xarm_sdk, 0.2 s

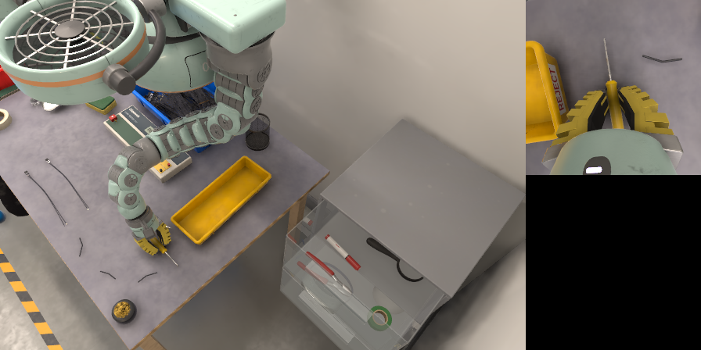R 230 -322 102, 42 1 -91, -1 -100 -1, 15. Camera 757 -440 1087, -41 40 -82, 71 71 0
arm.set_servo_cartesian([230.2, -322.3, 102.4, -179.4, -25.1, -0.6])
arm.set_gripper_position(143)

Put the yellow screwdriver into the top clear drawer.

arm.set_servo_cartesian([230.2, -323.0, 109.4, -179.4, -25.0, -0.7])
arm.set_gripper_position(108)
